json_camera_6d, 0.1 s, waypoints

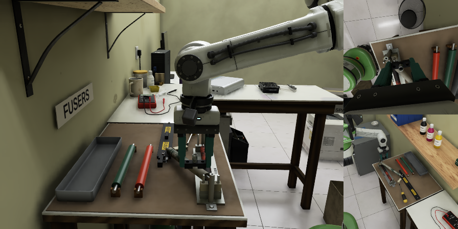R 53 103 648, 0 95 31, -100 -1 4, 47. Base. Camera 398, 0 -95 -31
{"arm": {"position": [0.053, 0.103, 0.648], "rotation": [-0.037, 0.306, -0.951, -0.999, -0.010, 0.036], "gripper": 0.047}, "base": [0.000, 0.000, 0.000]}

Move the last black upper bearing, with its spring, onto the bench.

{"arm": {"position": [0.021, 0.106, 0.649], "rotation": [-0.040, 0.307, -0.951, -0.999, -0.016, 0.037], "gripper": 0.038}, "base": [0.000, 0.000, 0.000]}
